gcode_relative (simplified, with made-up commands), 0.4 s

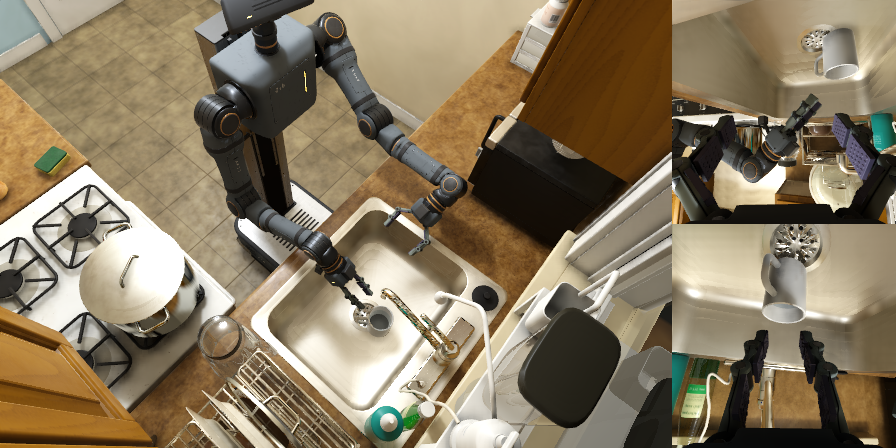R 626 -245 914, 70 8 -71, -18 98 -7, 38. L 600 -54 974, -19 -76 -62, 97 -24 0, 106. Camera 826 -609 2156, -30 35 -89, 75 66 1

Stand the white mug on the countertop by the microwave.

T1 G91 G1 X0.8 Y0.1 Z-8.1 A1.7 B0.5 C-1.2 S37.5
